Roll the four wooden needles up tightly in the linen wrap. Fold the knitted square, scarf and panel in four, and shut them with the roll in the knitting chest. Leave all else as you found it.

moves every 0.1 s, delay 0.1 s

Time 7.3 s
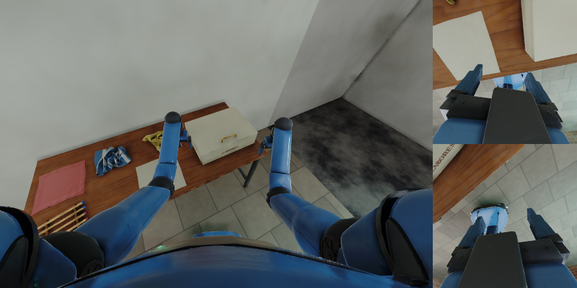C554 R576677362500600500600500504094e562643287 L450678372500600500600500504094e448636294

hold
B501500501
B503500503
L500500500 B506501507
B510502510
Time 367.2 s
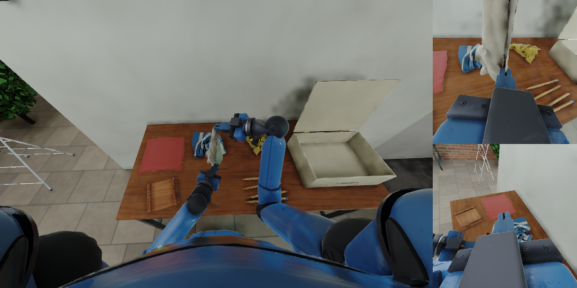C554 R500609350418542539527469591002e552648278 L501661333531538587594500467002e432651222

R504500501500501499500 L495500500500501503500
R506500502500502497500 L492500501500502506500
R508501503500503496500 L490500503500503507500
R509501503500504495500 L488499503499504508500
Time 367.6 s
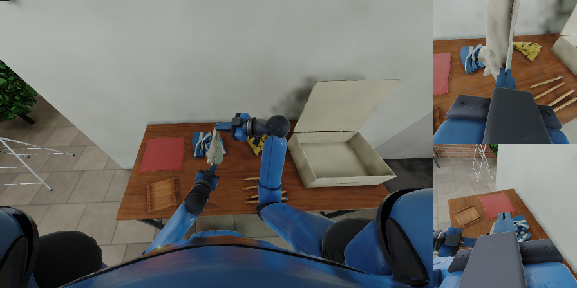C554 R502610350421545541529468590002e552647279 L498661334531540586593507464002e432651220

R510501503501504495500 L487498503499504509500
R510502503501504495500 L487498503500504509500
R510503503500504495500 L487498504500504509500
R510504503500504495500 L487497504499504509500
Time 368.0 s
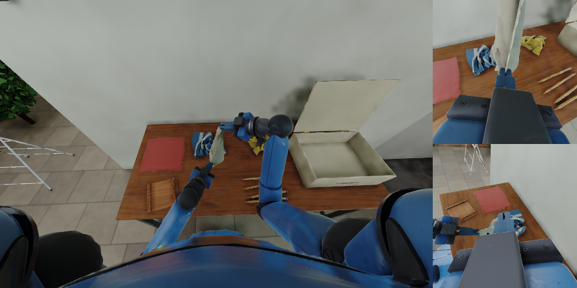C554 R507611352427551546532465588002e552647280 L492660335530545584589519458002e435651219

R510504503501504495500 L487496504500504510500
R509505502501504495500 L487496504500504510500
R509505502500505495500 L487496504499504509500
R509506502500505495500 L488495505499504509500
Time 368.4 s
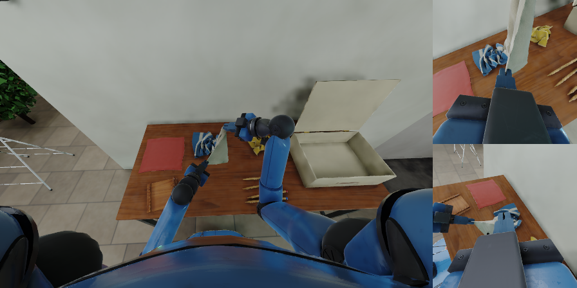C554 R511613353435555551535462586002e552647279 L486659337529550582582530452002e437652219

R508506502501504495500 L488495505500505509500
R508506502501504495500 L488494505500505509500
R508506501501504495500 L489494505499504509500
R508507501501504495500 L489494505499504510500
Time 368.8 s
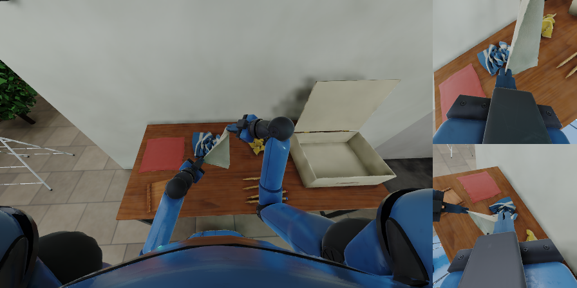C554 R515616354442559556537458583002e552648278 L481656339528554579574541446002e441653222

R507508501500504495500 L489493505500504510500
R507508501500504495500 L490492505500504509500
R507508501501504495500 L490492505499504509500
R506509501501504495500 L490492506499504509500
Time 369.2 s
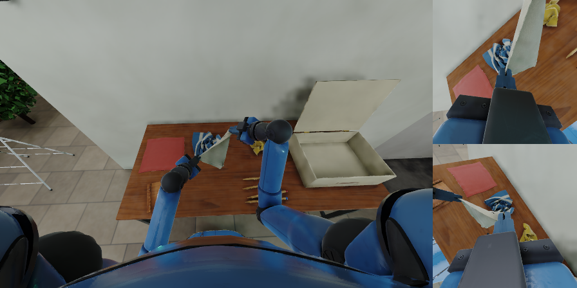C554 R518619354450563560539455580002e551649275 L477653342525559577564550441002e443654227

R506509501501505495500 L491492506499504509500
R506509500501505494500 L491491506500504510500
R505509500501504494500 L491491506500504510500
R504510500501504495500 L492491506499504509500
